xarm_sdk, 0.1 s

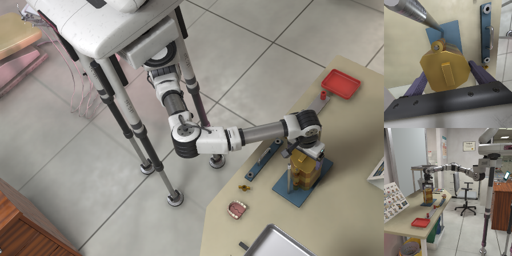R 777 139 952, 0 -1 -100, -99 -12 0, 96. Base. Camera 1197 -423 2298, -50 23 -84, 65 74 -18
arm.set_servo_cartesian([776.9, 139.4, 951.6, 180.0, -0.3, -83.1])
arm.set_gripper_position(742)
base.move(0.0, 0.0, 0.0)

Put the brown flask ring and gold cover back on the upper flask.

arm.set_servo_cartesian([776.8, 139.3, 949.6, 180.0, -0.3, -83.2])
arm.set_gripper_position(850)
base.move(0.0, -0.1, 0.0)
